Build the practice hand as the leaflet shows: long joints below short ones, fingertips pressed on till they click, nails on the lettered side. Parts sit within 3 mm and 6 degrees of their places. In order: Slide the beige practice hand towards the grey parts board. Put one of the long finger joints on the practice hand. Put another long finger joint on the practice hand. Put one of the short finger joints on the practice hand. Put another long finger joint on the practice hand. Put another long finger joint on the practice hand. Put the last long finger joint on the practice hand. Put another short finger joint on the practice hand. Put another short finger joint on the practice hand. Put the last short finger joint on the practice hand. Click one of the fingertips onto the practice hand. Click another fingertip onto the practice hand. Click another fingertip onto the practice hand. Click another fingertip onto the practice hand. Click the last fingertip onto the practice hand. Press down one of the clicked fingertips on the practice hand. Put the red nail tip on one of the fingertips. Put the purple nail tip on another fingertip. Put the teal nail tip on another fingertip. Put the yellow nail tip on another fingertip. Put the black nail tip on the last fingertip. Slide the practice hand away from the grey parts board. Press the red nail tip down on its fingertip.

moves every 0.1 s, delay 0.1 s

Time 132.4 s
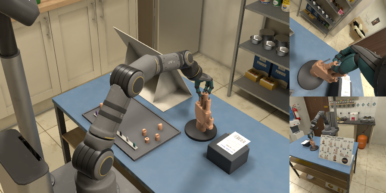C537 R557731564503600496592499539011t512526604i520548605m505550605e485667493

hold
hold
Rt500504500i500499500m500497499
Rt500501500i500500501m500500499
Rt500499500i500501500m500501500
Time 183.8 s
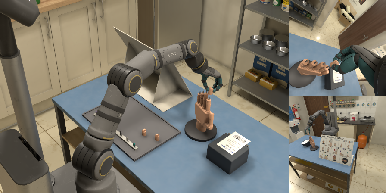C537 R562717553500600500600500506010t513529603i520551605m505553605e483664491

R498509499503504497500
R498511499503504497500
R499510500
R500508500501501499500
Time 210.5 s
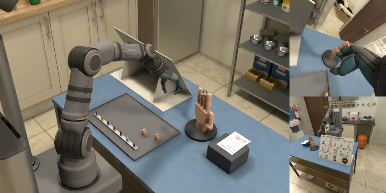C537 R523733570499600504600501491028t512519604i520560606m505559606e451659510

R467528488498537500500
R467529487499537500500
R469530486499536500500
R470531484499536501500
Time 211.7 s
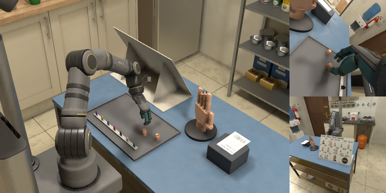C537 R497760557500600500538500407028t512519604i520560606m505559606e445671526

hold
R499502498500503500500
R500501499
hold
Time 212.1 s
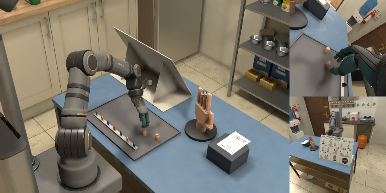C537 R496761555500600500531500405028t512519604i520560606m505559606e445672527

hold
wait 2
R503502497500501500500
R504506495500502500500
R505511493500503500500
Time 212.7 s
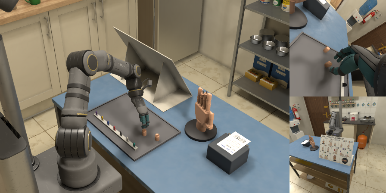C537 R496762555500600500530500405028t512519604i520560606m505559606e446672527

R505516493500503501500
R504519495
R502521497
R501518498
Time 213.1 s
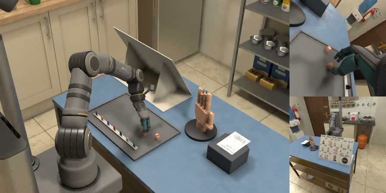C537 R497767553500600500528500404028t512519604i520560606m505559606e447674529

R501513499
hold
hold
hold
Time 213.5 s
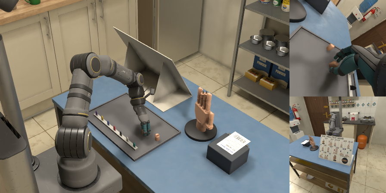C537 R497771553499600500527500404028t512519604i520560606m505559606e448677530

hold
Rt500503500i500496500m500497500
Rt500505500i500494500m500494500
Ri500493500
Rt500504500i500493500m500494500
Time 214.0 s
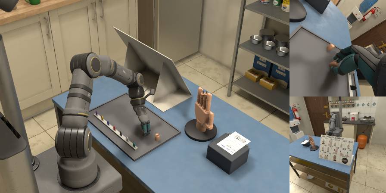C537 R497771553499600500527500404021t512522604i520556606m505555606e448677530

Rt500504500m500496500
Rt500504500
Rt500503499i499497499m500497499
Rt501512496i498492497m500493497
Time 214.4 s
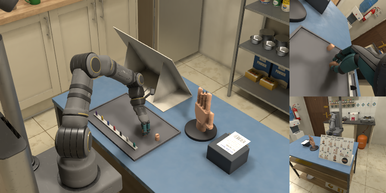C537 R497771553499600500527500404014t513525605i521551606m505552606e448677530

Rt502520493i498489496m500490495
R501496499t502520493
R501490499t502518494
R501479499t501514496i498493498m499493497
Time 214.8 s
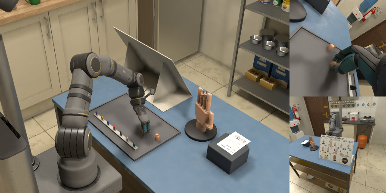C537 R497771553499600500527500404011t513526604i521549605m506551605e447677530

R501470500t501513496
R502466501500497500500t501512496i498494498
R504467503500494500500t501511497i499494498m500494498
R508467506500489500500t501510497m500495498
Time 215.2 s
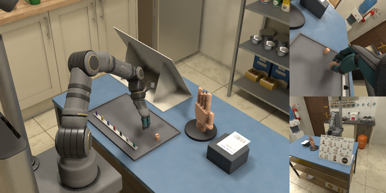C537 R498762553500600500529500404011t513526604i520549606m505550605e447673527

R514466510500484500500
R520464513500480500500i499495498
R524462516500477500500t500509497
R528462516500475500500
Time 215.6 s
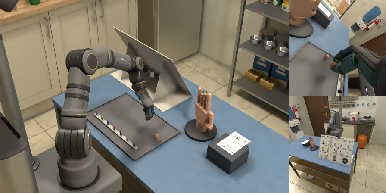C537 R502751557499600500545500411012t513526604i520549605m505551605e446669524

R530462516500475499500t500510497
R532463515500475499500t501512496i499494498
R534463514500475500500t501514496m500494497
R536464513500474500500m500493497
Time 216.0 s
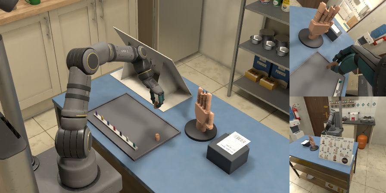C537 R511740562500600500567500426011t513526604i521549605m505551605e447666521

R538465511500474500500i498493498
R539467510500474499500t501515496
R540468508500475499500t501514496
R541470507501475499500t501515495
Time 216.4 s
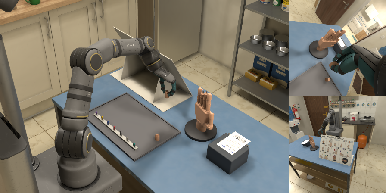C537 R523729566499600499585500448011t513526604i520549606m506551605e451664518

R543471505501475500500
R544473502501475500500
R546475500500474500500t501513496
R547478497500475499500t501512496m499493497
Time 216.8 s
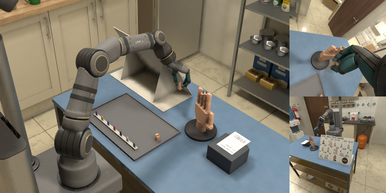C537 R536720568499600500596501473011t513526604i520549606m506551605e456664515

R547482495500475499500t501511497i499494498m499494498
R544488492501477499500
R539494491501480499500
R531500491501484499500t501511497
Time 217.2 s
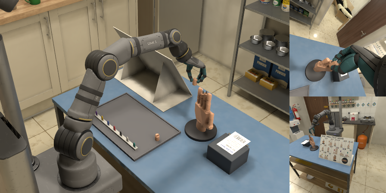C537 R550715566500600499600500499011t513526604i521549606m505550606e464665513

R523505493500487500500t501510497m500495498
R514508495500491500500i499495498
R507509497t500509497
R503507498
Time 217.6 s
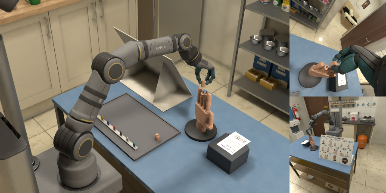C537 R557716564500600499599500513011t513526604i521549606m505550606e469666511

Rt501510497
Rt501513496i498494498m500494497
Rt502516495i498493497m500493496
hold
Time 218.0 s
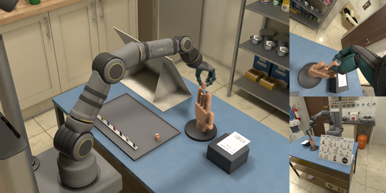C537 R557718564500600500599500514011t512526604i521549605m505550605e469666510

Rt502517494i498491497m500492496
Rt502519494i498490497m500491497
Rt502520492m500491496
Rt502519493
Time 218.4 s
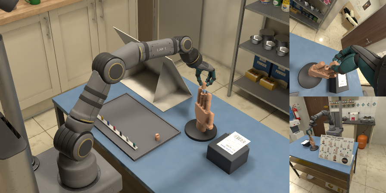C537 R557718564500600500599500514010t513527604i521549606m505550605e469666510

Rt501516494i497491496m500492496
Rt501513496i498492497m500493497
Rt501511497i498493498m500494498
R501500500501499500500t501510497
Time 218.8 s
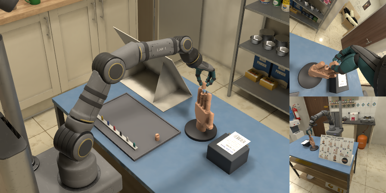C537 R557718564500600500599500514011t513527604i521549606m505550605e469666510

R500503499502496498500i498494498
R500506499503494497500t500509498m501495498
R500507498503495497500t500508498i499495498m501496498
R500508499t500508498
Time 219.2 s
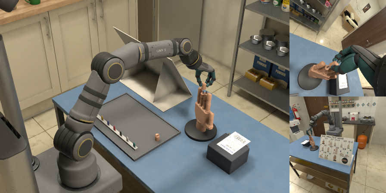C537 R557719564502600502598498517012t512525604i520549606m505550606e469665509

R500507499t500506498i500498499m500497498
R500507500m500497499
R500506500t501507498i499497499
R501506500t501510497i499495498m499495498
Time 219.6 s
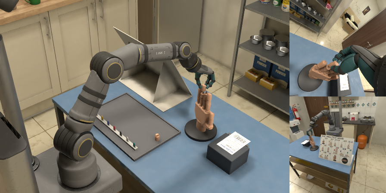C537 R557721564503600503598496519013t512525604i521549605m506551605e468664509

Rt501513496i498494498m499493497
Ri498493498
Rt501514496m500493497
Rt502516495i499492497
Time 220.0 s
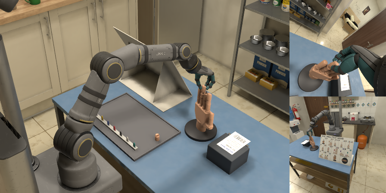C537 R557722564503600503598496519011t512526604i520549605m505550605e468664509

R500501499t502517494i499491497m500491496
Rt502518494
Rt502519494
Rt502517494
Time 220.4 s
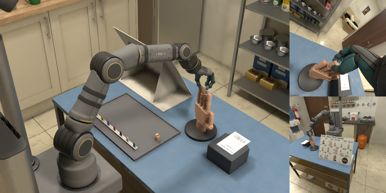C537 R557722564503600503598496519011t512526604i521548605m506551605e468664509

R501504500t502516495i497492497
R501507500t501513496i497493498m499493497
R501509500t501512497i498494498
R501511499t501511497m499494498
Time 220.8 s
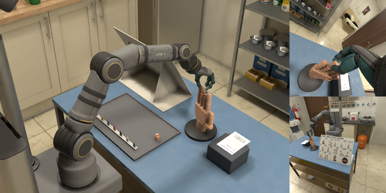C537 R557723564503600503598496519011t513526604i520549606m505551605e468664509

R501512499t501510497i499494498
R501512499i499495498m500495498
R501512500
Rt501512497i498494498m500495498
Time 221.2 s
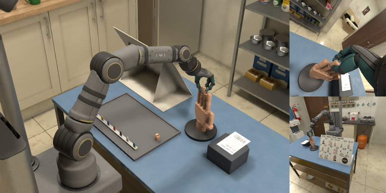C537 R557725564503600503598496519011t513526604i521549606m505550605e468665509

R501504500t501515495i498492497m500494497
R500499500t501516494i498492497m500494497
R501497500t501516495m500494498
R501495500
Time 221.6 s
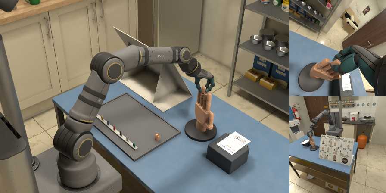C537 R557726564503600503598496519009t513527604i521549605m505549604e468665510

Rt502516494i498491497m500493497
Rt502515495i498492497m500493497
Rt502513496i498493498m500494498
Rt502511497i498494498m500495498
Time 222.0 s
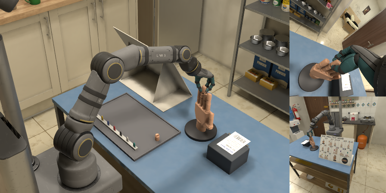C537 R557725564503600503598497519010t512527604i521549605m505550605e468665509

Rt502510497
Rt501509497i499495498m500496498
Rt501508498
Rm500497499
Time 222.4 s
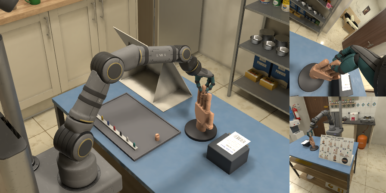C537 R557724564503600503598496519010t512526604i520549605m505550605e468665509

Rt501511497m500496498
Rt502513496i498494498m500495498
hold
hold
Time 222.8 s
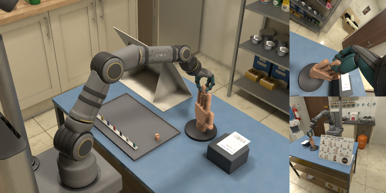C537 R557724564503600503598496519010t512526604i520549605m505550605e468665509

hold
R500501500
hold
hold
hold
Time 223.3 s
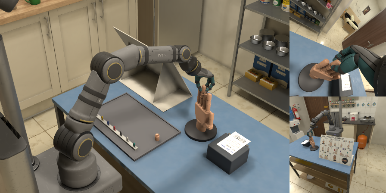C537 R557725564503600503598496519010t512527604i520549605m505550605e468665509

R500500500498500498500
R499499501496500495500
R499500501
R500501500
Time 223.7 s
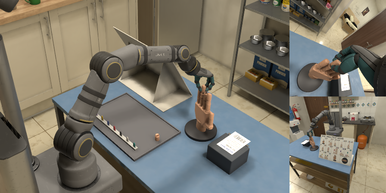C537 R557725564506600501598494519010t512527604i520549605m505550605e468665510

R500503500
R500505500
R500507500
R501508500
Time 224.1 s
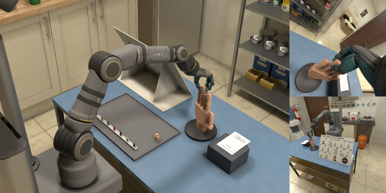C537 R557725564508600500598493519010t512527604i520549605m505550605e467665511

R501508500t502513496i499492497
R501507500
Rm500494498
Rt502514496
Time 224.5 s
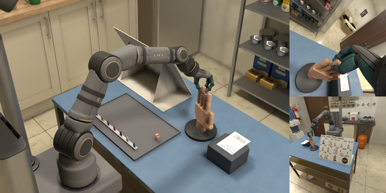C537 R557726564508600500598492519009t512527604i521548605m505550605e467665511

hold
hold
R501503500t502513496
R501501500
Rt502512496i498494498m500495498
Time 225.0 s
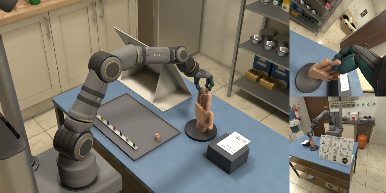C537 R557726564508600500598492519009t512527604i521548605m505550605e467665511

Rt503511496
hold
Rt503511497
Rt503513496i498493498m500494498
Rt503515495i498492497
Rt502511497i498494498m500495498
Rt501504499i499498499m500498499
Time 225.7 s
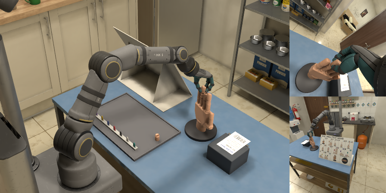C537 R557726564508600499598493519010t512527604i520549605m505550605e467665511

Rt500499500i500501500m500501500
Rt500499500i500501500
Rt500498500i500502500m500502500
Rt500498500i500502500m500503500
Rt500494500i500508500m500507500
Rt501493500i500509500m500508500
